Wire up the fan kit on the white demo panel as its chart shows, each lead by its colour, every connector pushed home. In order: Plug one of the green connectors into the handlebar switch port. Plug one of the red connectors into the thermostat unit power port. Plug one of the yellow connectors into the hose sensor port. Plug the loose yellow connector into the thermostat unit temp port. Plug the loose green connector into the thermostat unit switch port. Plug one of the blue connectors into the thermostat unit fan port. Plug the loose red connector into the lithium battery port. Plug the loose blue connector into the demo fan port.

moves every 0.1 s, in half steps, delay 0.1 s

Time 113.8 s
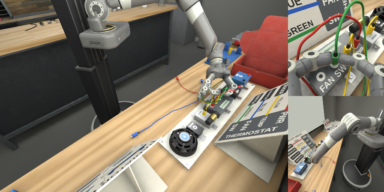C542 R589619374491545411400496508006t500483657i530595676m500512659r470594676e533516464

R499504502501500503500
hold
R498504499
R497506501
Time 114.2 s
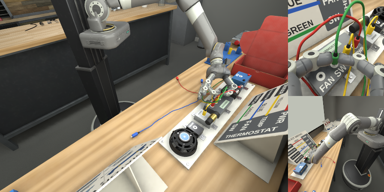C542 R589619374490545411400495508006t500483657i530595676m500512659r470594676e533517463

R497510501
R500514500
R500516500500500500500
R497516501
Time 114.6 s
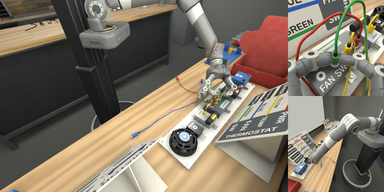C542 R589620374490545411400495509006t500483657i530595676m500512659r470594676e534518463

R498520499
R498524499
R500524500
R500520500
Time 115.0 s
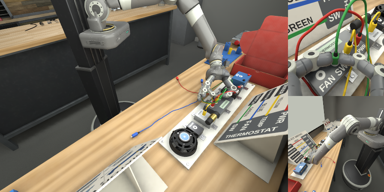C542 R589621374490545411400495508006t500483657i530595676m500513659r470594676e534519463

hold
hold
R500514500
R500508500
R500502500
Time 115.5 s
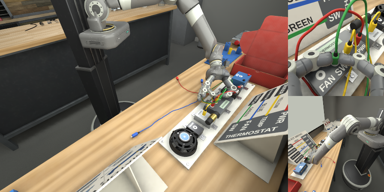C542 R589621374490545411400495508006t500483657i530595676m500513659r470594676e534519463

R500496500
hold
hold
Rm500475485
R500500500t500511494i500508496m500483490r500508497
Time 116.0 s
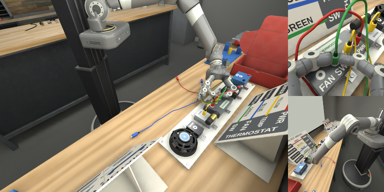C542 R589621374490545411400495508006t500483657i530595676m500512659r470594676e534518463

Rt500501498i500517491m500497497r500516491
Rt500494501i500525485m500508501r500522487
Rt500493501i500517489m500509501r500520487
Rt500493501i500514489m500510501r500513490
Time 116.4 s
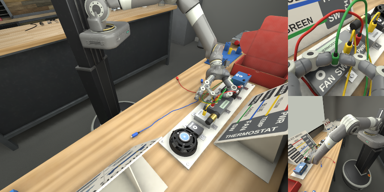C542 R589621374490545411400495508015t500479658i530617663m500518660r470616664e534518463

Rt500496500m500505500r500509493
Rt500499500m500501500
Rr500504497
R500498500
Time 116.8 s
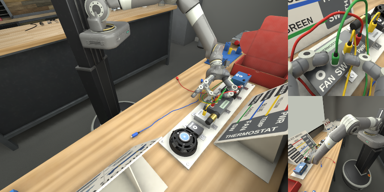C542 R589621374490545411400495508023t500476658i530624658m500522660r470625657e534518463

R502484504
R504466509
R507446516503500499500
R510428518504502500500
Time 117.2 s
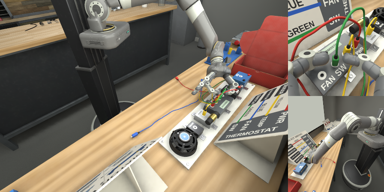C542 R590614376491546412400495508022t500476658i530624657m500522660r470625657e533512464

R511414521509504501500
R511406523513504501500
R512402526521506501500e469412462
R514408527529508499500e466416437
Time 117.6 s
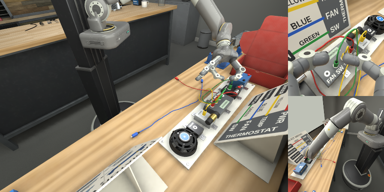C542 R593594382488555417401494510022t500476658i530624657m500522660r470625657e527494460

R513422522533510499500e464432424
R508440521534510498500e468450422
R505460522534510498500e472466427
R503472525536510499500e477480434
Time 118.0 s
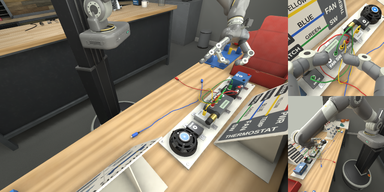C542 R595580387485574434401493515022t500476658i530624657m500522660r470625657e520481445

R500484531537508497500e477484442
R499496537538508495500e479490443
R496508542536508494500e479498438
R493520545536506494500e480504434
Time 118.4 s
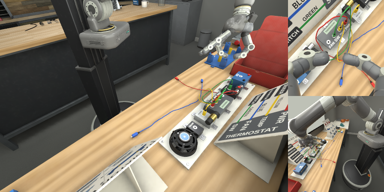C542 R595579396485589457402492518022t500476658i530624657m500522660r470625657e514479432

R492532547536506494500e479510431
R491540549536506494500e479518426
R487548548538506495500e479526424
R485556547537506492500e476534420
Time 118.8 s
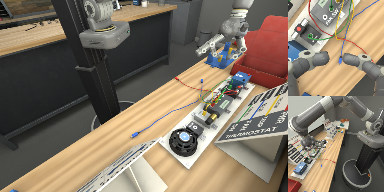C542 R593587408488598483402491520022t500476658i530624657m500522660r470625657e510482417

R486560543537506492500e473548413
R487562541537506492500e471560412
R486566538538508491500e468570410
R484570537538508491500e464584410
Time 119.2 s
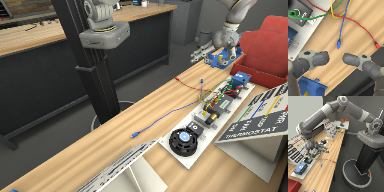C542 R590601418494599510403492522022t500476658i530624657m500522660r470625657e504494399

R485572536537508490500e463606412
R487574532534508490500e458610423
R488574528531506491500e463594445
R489570522526504492500e472582462
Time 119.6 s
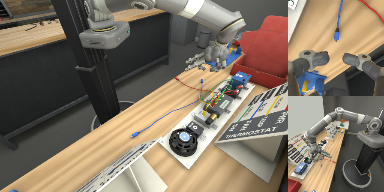C542 R587617426502594534403493525022t500476658i530624657m500522660r470625657e496515384

R493556515518504494500e480560476
R496542507509502496500
R496522502
R499506502
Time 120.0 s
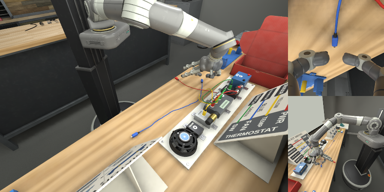C542 R587626428505591542403494525022t500476658i530624657m500522660r470625657e494525381

hold
hold
R498512499500502500500
R498526499500504500500
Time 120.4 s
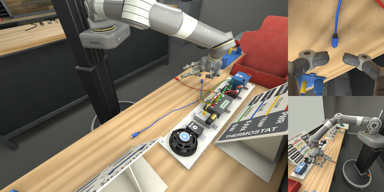C542 R586627428505591542404494526022t500476658i530624657m500522660r470625657e494525381

R498530499
R500528500501502498500
R498526499
R498524499
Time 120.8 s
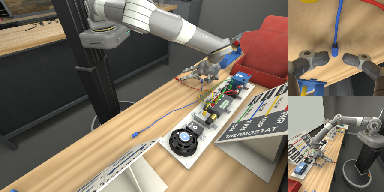C542 R586633428506590543404494527022t500476658i530624657m500522660r470625657e494529381

R500518500
R500512500
R500508500
hold
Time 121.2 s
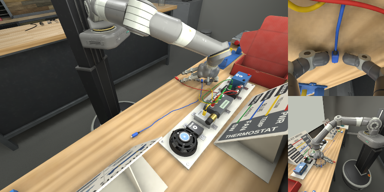C542 R586636428506590542404494527022t500476657i530626656m500522660r470625657e495531381

hold
Rt500504501m500495500
hold
Rm500495500
Rt500503500m500495500
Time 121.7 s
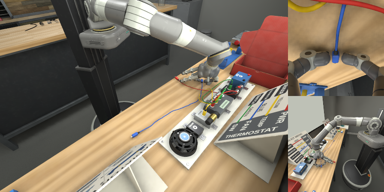C542 R586636428506590542404494528015t500479657i530626655m500518660r470625657e495530381

Rt500503500m500495500
Rm500495500
Rt500499500m500498499
Rt500504498i500494506m500492496r500497503
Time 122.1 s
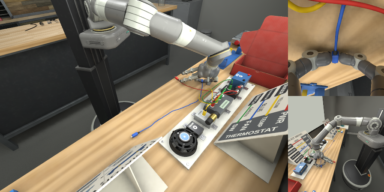C542 R586636428506590542404494528010t500481657i530626655m500514661r470625657e495530381

Rt500507496i500493506m500487492r500493506
R497506501t500509496i500493506m500486492r500491508
Ri500493506r500492507
Ri500493506m500487493r500492506
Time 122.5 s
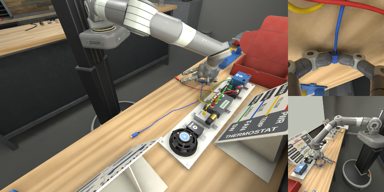C542 R586636428505590542404493528007t500482657i530625657m500512659r470618663e495531381

Ri500493506r500492506
Rm500486493
hold
R500496500499500497500
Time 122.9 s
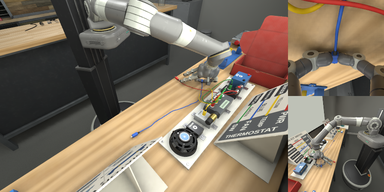C542 R586636428505590542404493528007t500482657i530624657m500512659r470609670e495531381

R500478500498500496500
R501458498489496495500t500509496i500492506r500499500
R501444494480494497500t500507497i500492506m500488494
R502440492473492498500i500492506m500489495r500499500
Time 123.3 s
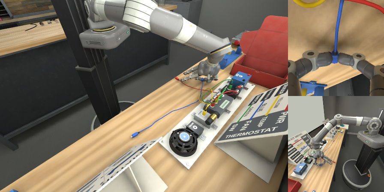C542 R586630427506593537404495526007t500482657i530617663m500512660r470608670e495521382

R505444489468490499500t500505498i500492505m500490495r500495503
R503448483465488500500t500506497i500492505m500489494r500493504
R503454483463488499500t500507497i500492505m500487493e520430540
R503458483462490500500i500492505m500489494e520436545
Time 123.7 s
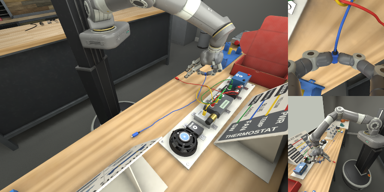C542 R587618423505599513402502519007t500482657i530607670m500513660r470602673e499503390

R504460482462490500500i500492505m500488493r500497501e522442549
R505460480463488499500t500508496i500493503m500486492
R505460477463488499500t500509496r500497501
R506458471462490500500t500507497i500497501m500488493r500496501
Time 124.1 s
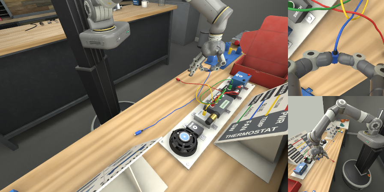C542 R588609418506599486401507509007t500482657i530598675m500513660r470598675e503491400

R508456467462490500500t500508496i500497501m500486492
R511452455462488500500
R513446440463488499500r500499501
R513448428465490500500e501480522
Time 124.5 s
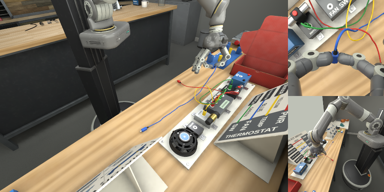C542 R590598408508591459400508498007t500482657i530595676m500513660r470595676e504482409

R515458422465490500500e503492514
R516474428463490499500e509498515
R512490442463490499500
R510506457462488498500
